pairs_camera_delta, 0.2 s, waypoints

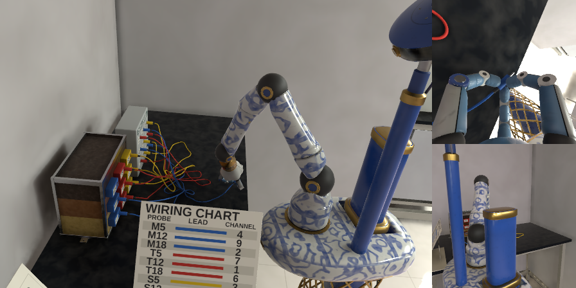R 84 160 1617, 20 51 83, 98 -11 -17, 12, tips 0 -15 131, 11 6 130, -12 8 131. Base. Camera 990, 7 -86 -50

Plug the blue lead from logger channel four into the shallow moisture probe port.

position x=-19 y=-23 z=-26 rotation rx=+2.7 ry=-7.5 rz=-5.6 grip=-2 thumb thumb_x=+0 thumb_y=+1 thumb_z=+0 index index_x=+0 index_y=+0 index_z=+0 middle middle_x=+1 middle_y=-1 middle_z=+0 | base forward=+0 left=+0 turn_left=+0.0
